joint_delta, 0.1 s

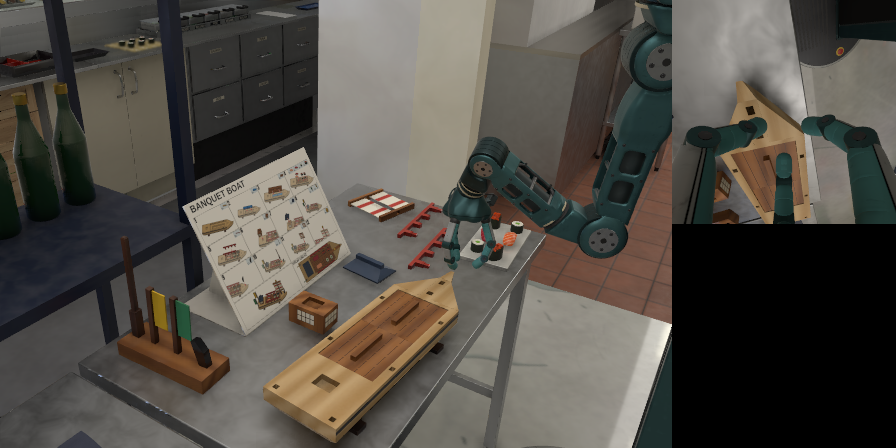R joints -20 -2 128 -25 -108 -126, 351 83 146, -10 19 -98, -70 68 20, 43, tips 0 -29 152, 26 15 153, -26 15 153. Torso joints 766. Base. Camera -25 1218 831, 46 -76 -46, -85 -53 2

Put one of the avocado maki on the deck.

R500500501500499500501i500500500m500500500
